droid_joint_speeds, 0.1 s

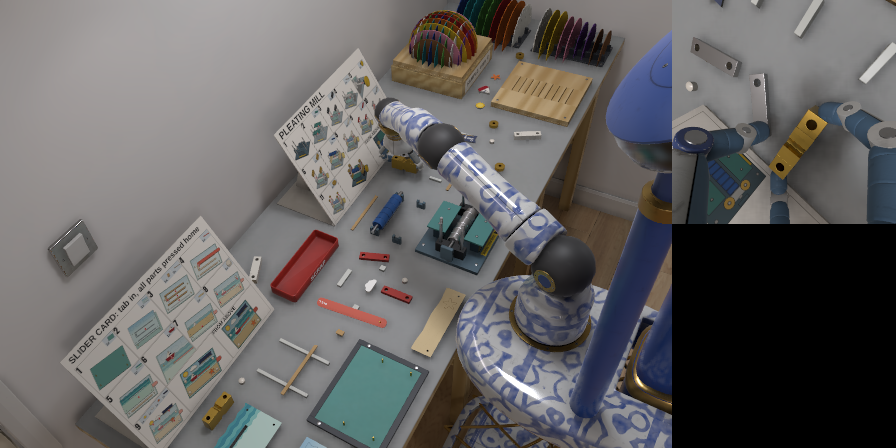R joints 18 71 -27 52 7 46 -124, 610 -412 41, 4 -40 -91, -8 91 -41, 62, tips 0 -23 142, 43 18 146, -43 18 146. Torso joints 579. Base. Camera -65 815 1290, 42 -54 -73, -84 -53 -9

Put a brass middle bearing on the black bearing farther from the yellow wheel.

[-0.04, -0.15, 0.00, 0.15, -0.02, 0.00, -0.02, 0.67, 0.000, 0.000, 0.000, 0.000, 0.000, 0.000, 0.000, 0.000, 0.000, 0.001, 0.000, 0.000, 0.00]
